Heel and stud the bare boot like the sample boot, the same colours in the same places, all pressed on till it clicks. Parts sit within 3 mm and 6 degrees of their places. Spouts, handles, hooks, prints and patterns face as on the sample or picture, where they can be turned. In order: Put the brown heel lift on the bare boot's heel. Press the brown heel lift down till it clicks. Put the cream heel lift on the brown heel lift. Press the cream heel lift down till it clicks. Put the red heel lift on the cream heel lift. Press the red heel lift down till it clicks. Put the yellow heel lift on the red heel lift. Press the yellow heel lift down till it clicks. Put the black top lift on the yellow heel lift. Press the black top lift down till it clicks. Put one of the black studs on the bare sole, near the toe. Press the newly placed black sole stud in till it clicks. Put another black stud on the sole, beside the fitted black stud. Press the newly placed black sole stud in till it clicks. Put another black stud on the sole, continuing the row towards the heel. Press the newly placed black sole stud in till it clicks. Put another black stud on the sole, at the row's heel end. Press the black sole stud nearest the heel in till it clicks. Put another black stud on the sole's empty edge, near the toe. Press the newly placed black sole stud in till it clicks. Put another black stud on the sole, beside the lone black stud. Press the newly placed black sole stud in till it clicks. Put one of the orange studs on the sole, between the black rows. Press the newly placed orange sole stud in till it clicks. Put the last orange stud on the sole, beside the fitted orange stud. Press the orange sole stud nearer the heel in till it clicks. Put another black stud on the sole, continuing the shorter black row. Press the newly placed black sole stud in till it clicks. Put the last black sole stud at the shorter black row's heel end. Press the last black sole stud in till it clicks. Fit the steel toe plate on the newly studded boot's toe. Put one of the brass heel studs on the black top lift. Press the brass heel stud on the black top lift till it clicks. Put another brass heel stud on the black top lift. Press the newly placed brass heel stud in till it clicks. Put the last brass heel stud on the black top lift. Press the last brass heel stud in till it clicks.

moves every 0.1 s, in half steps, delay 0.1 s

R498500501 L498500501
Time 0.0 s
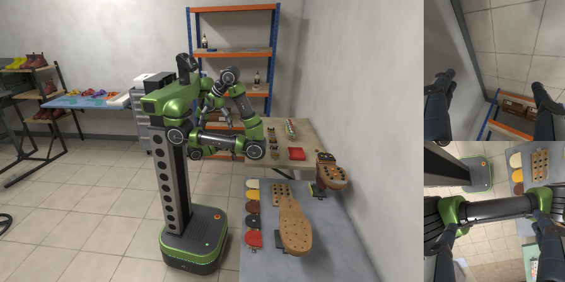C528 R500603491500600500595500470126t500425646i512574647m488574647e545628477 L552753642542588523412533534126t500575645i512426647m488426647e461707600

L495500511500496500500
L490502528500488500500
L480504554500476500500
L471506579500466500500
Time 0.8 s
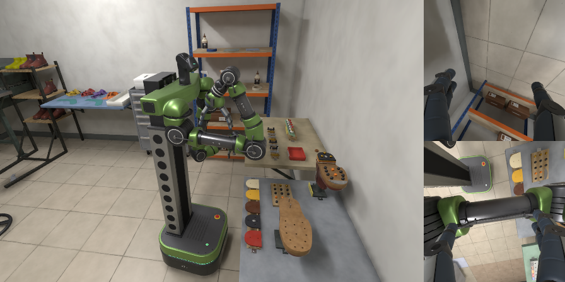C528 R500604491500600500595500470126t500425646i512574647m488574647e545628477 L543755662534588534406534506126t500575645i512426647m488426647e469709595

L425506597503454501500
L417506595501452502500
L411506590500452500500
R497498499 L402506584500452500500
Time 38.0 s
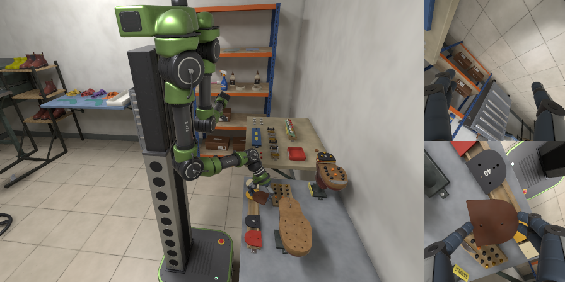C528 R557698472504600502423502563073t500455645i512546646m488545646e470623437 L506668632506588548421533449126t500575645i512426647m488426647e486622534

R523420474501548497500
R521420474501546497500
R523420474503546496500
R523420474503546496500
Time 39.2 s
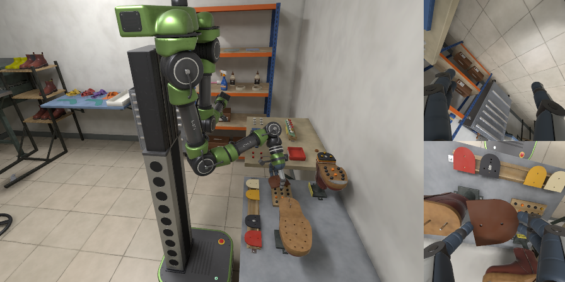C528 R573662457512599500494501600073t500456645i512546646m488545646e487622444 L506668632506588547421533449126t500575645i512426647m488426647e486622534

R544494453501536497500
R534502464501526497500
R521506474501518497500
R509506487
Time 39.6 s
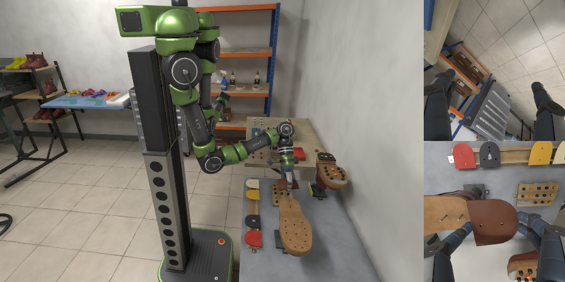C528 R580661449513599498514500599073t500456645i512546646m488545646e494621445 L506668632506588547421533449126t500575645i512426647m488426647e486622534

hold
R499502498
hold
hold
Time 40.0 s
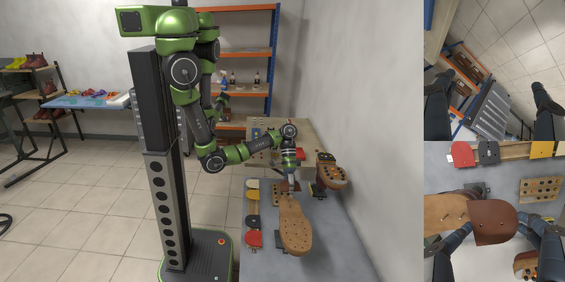C528 R581662448514599498517500599073t500456645i512546646m488545646e494621445 L506668632506588547421533449126t500575645i512426647m488426647e486622534

hold
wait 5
R493500481500500504500
R488500461502500508500
R482500438502500514500
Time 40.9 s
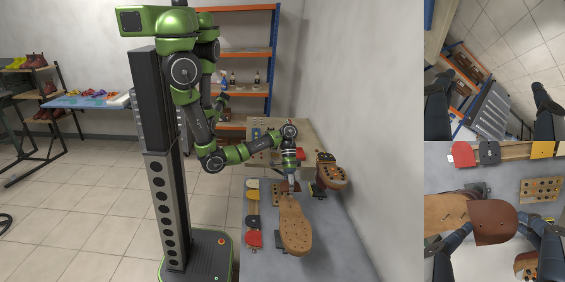C528 R581663446512599498517500599073t500456645i512546646m488545646e494621444 L506668632506588547421533449126t500575645i512426647m488426647e486622534

R478502422503500516500
R478502420503500516500
R479504428502500514500
R484506448501500511500
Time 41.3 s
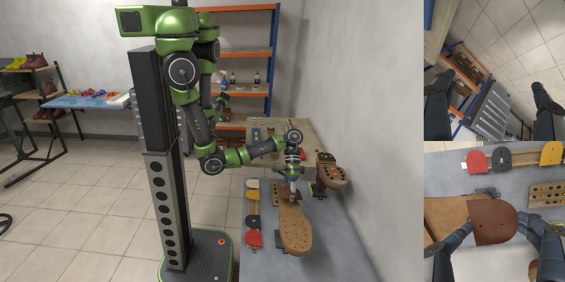C528 R577663434503600500517500599073t500456645i512546646m488545646e494621441 L506668632506588548421533449126t500575645i512426647m488426647e486622534

R488508466
R494508483
R497506493
hold
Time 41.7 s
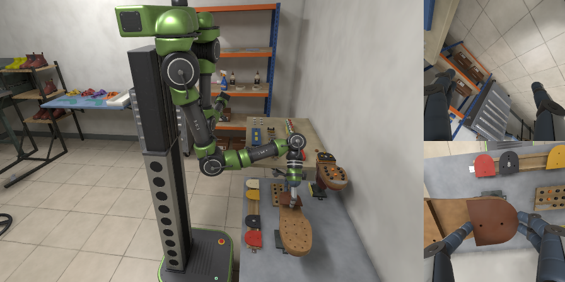C528 R576664429500600500517500599073t500456645i512546646m488545646e494621440 L506668632506588548421533449126t500575645i512426647m488426647e486622534

R497504499500500500500
R497504499
R497506499
R497506499
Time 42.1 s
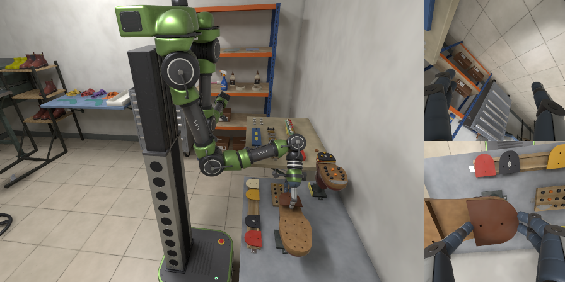C528 R576665429500600500517500599073t500456645i512546646m488545646e494621440 L506668632506588548421533449126t500575645i512426647m488426647e486622534

R497508499
R497510499
R497510499
R497510499
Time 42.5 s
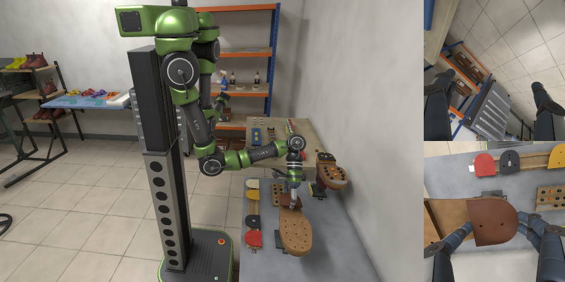C528 R576666429500600500517500599073t500455645i512545646m488545646e494621440 L506668632506588547421533449126t500575645i512426647m488426647e486622534

R496510500
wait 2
R496516500
R496522500
R496528500
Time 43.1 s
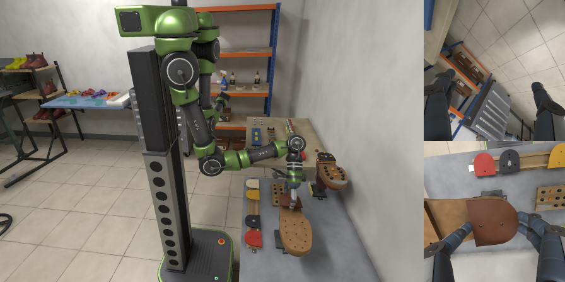C528 R576667429501600500517500599073t500455645i512545646m488545646e494621440 L506668632506588547421533449126t500575645i512426647m488426647e486622534

R496528500
hold
R496514500t500527496i500478498m500478498
R496504500t500509500i500492500m500492500
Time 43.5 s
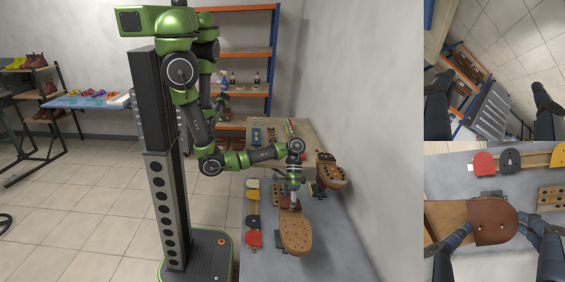C528 R576669429501600500517500599073t500455645i512545646m488545646e493621440 L506668632506588547421533449126t500575645i512426647m488426647e486622534

R496498500t500499500i500501500m500501500
R496496500t500498500i500502500m500502500
R496494500t500497500i500503500m500503500
R497490499t500497500i500504500m500504500
R497484499t500491500i500508500m500508500
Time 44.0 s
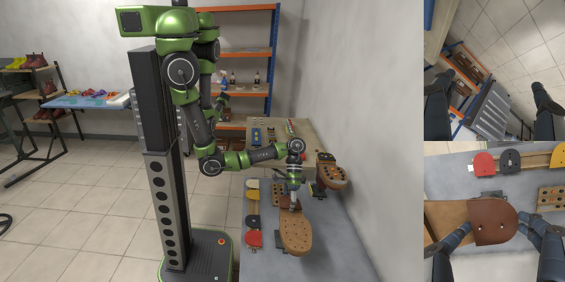C528 R576669429500600500517500599078t500452645i512548646m488548646e493621440 L506668632506588548421533449126t500575645i512426647m488426647e486622534

R497470499t500493500i500505500m500505500
R498458505
R498462529500492500500t500499500
R501476557500484500500
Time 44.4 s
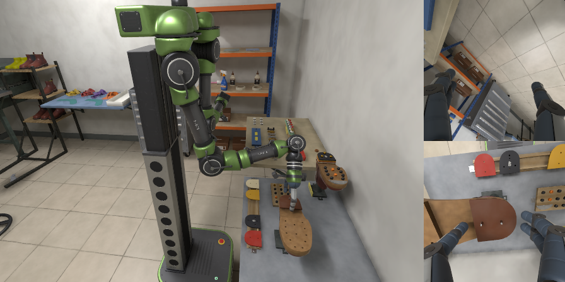C528 R576664430500600500516500599092t500445645i512553646m488553646e494621441 L506668632506588548421533449126t500575645i512426647m488426647e486622534

R501490572500478500500
R499500569500478500500
R498514547500484500500
R496526524
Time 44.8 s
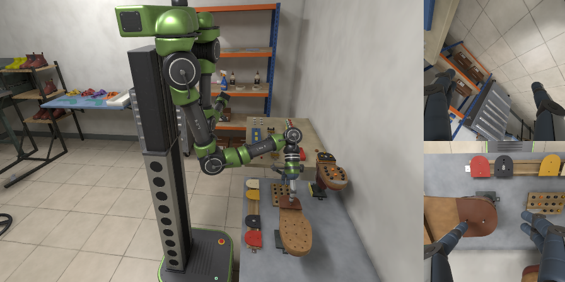C528 R577662441500600499505501600092t500445645i512553646m488553646e494621443 L506668632506588548421533449126t500575645i512426647m488426647e486622534

R496534506
R498534501
R497532499
R497532499
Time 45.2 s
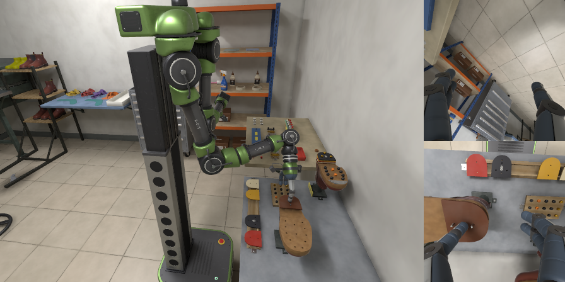C528 R577667443500600499503501600092t500444645i512553646m488553646e493621443 L506668632506588548421533449126t500575645i512426647m488426647e486622534

R497534499t500501501
R497538499
R498538496t500503502
Rt500505502
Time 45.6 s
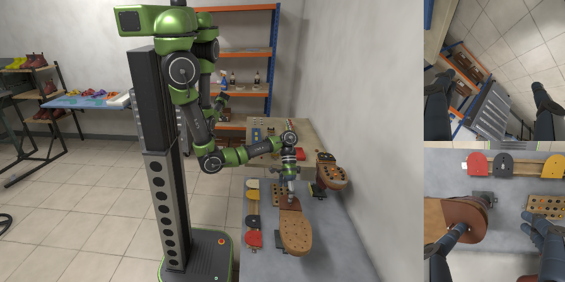C528 R577669443501600495503505600095t500441644i512553646m488553646e493621444 L505669633507588547421533449126t500575645i512426647m488426647e486622534

Rt500507503
Rt500508503
hold
Rt500508503
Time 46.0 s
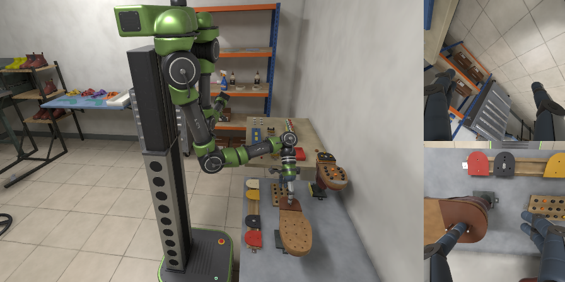C528 R577670443501600494503506600094t500442645i512553646m488553646e494621444 L505669632507588547421533449126t500575645i512426647m488426647e486622534

R497514495514498502500t500509503
R497496495
R497474495t500510502
R496452495
R495442504508498498500t500505500
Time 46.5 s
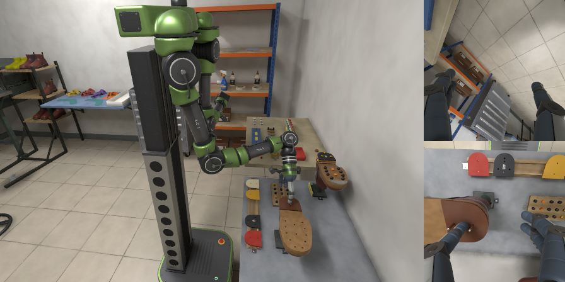C528 R577668443500600497503503600087t500449647i512553646m488553646e493621443 L506668632506588548421533449126t500575645i512426647m488426647e486623534

R492448520504494500500t500498499
R486466544502484499500t500495498
R479484572502472499500
R475506592500460500500t500496499
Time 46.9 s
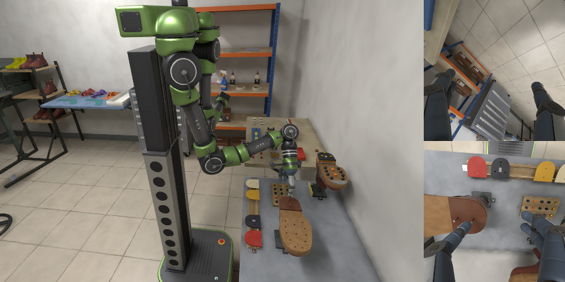C528 R575660447500600500498500600088t500448646i512553646m488553646e492621444 L506668632506588548421533449126t500575645i512426647m488426647e486622534

R473524601500454500500
R472540604500450500500
R473552601503450501500
R472560600503450501500
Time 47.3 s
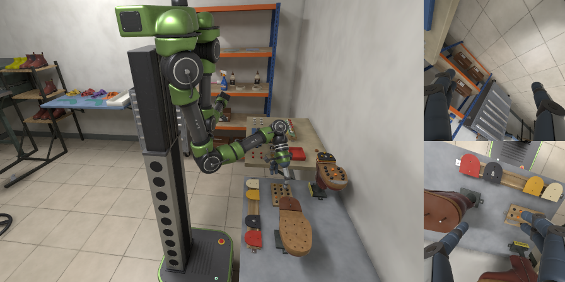C528 R572664463500600499472501596091t500445645i512553646m488553646e488622446 L506668632506588548421533449126t500575645i512426647m488426647e486622534

R473564597502450499500
R474568594502450499500
R476570593502450499500
R475570592502450499500
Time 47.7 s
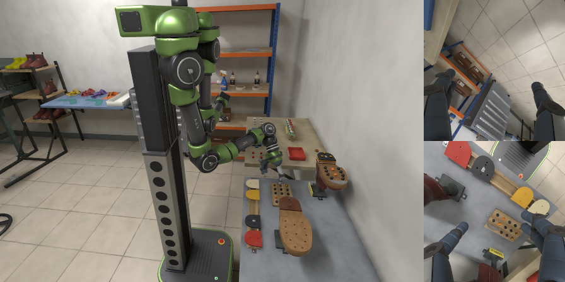C528 R568673478500600499449501586091t500445645i512553646m488553646e486622447 L506668632506588547421533449126t500575645i512426647m488426647e486622534

R475570592502450499500
R475570592502450499500
R475570592502452499500
R475570592502452499500
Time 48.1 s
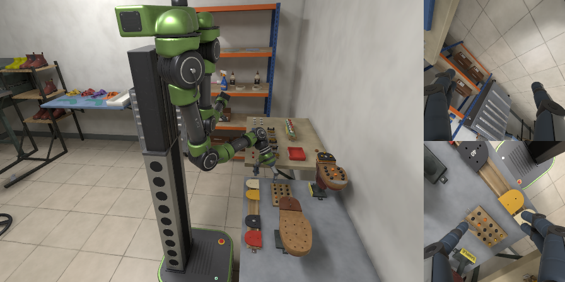C528 R564687495500600499424500565091t500445645i512553646m488553646e486622451 L506668632506588547421533449126t500575645i512426647m488426647e486622534

R475570592502450499500
R475570592502450499500
R475570592503450501500
R476570589503452501500
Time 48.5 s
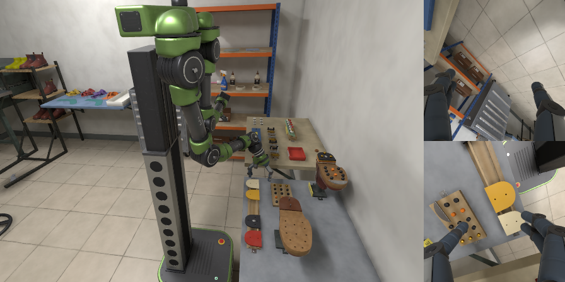C528 R560699511500600499409500541091t500445645i512553646m488553646e489620457 L506668632506588547421533449126t500575645i512426647m488426647e486622534

R478570584502454499500
R481566571502458499500
R485562556502462499500
R488552535502472499500
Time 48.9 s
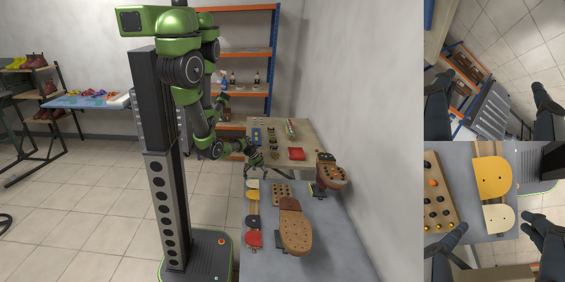C528 R557711524500600500401500516091t500445645i512553646m488553646e493617466 L506668632506588547421533449126t500575645i512426647m488426647e486622534

R491542518500482500500
R494528505
hold
hold
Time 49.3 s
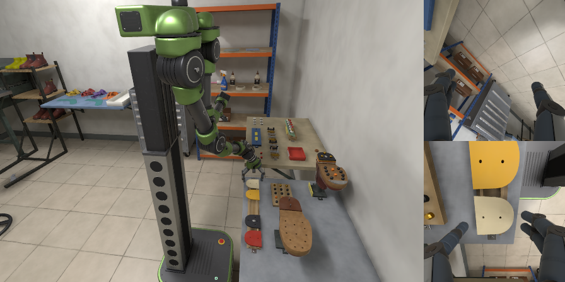C528 R556717528500600499400500506091t500445645i512553646m488553646e495615470 L506668632506588547421533449126t500575645i512426647m488426647e486622534

R499500498502500499500
hold
hold
R499512498
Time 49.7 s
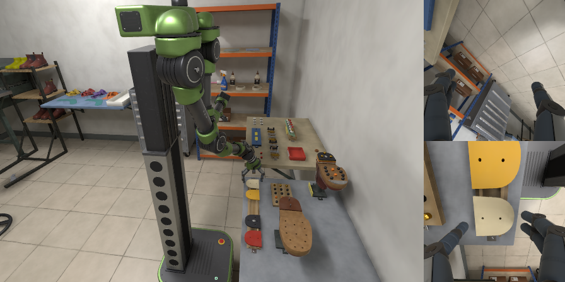C528 R556718528500600500400500506091t500445645i512553646m488553646e495615470 L506668632506588547421533449126t500575645i512426647m488426647e486622534

R500524500
R500532500
R500530500t500504500i500495500m500495500
R499520498t500512500i500487500m500487500
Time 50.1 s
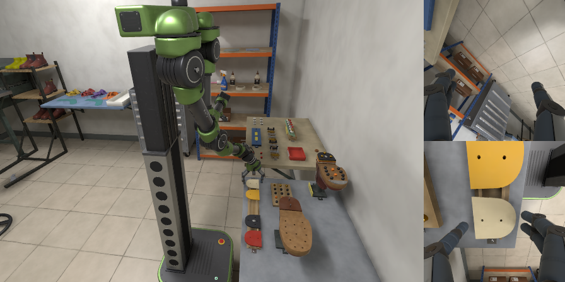C528 R556722528500600500400500506091t500445645i512553646m488553646e499612475 L506668632506588547421533449126t500575645i512426647m488426647e486622534

R497512499t500512500i500487500
Rt500512500i500488500m500488500
Rt500505500i500496500m500497500
Rt500519498i500486499m500487499
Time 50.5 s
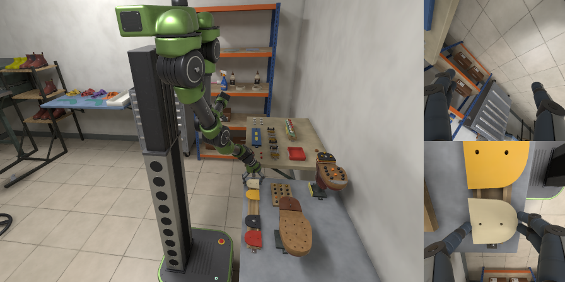C528 R556724528500600500400500506075t500453645i512545646m488544646e500611477 L506668632506588547421533449126t500575645i512426647m488426647e486622534

Rt500532494i500477497m500478497
Rt500535493i500474497m500475497
Rt500536492i500471496m500472496
Ri500470495
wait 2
R498484496500504500500
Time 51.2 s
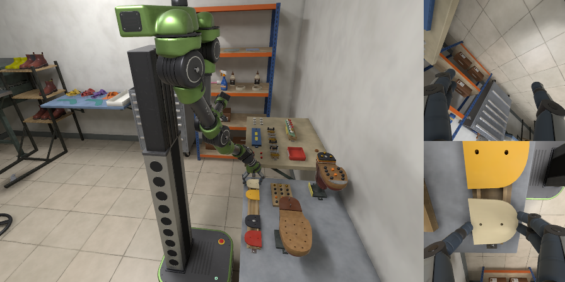C528 R556724528500600500400500506073t500455645i512545646m488544646e500611477 L506668632506588547421533449126t500575645i512426647m488426647e486622534

R500466491500508500500
R505442473500518500500
R506426448500530500500
R511416424500540500500
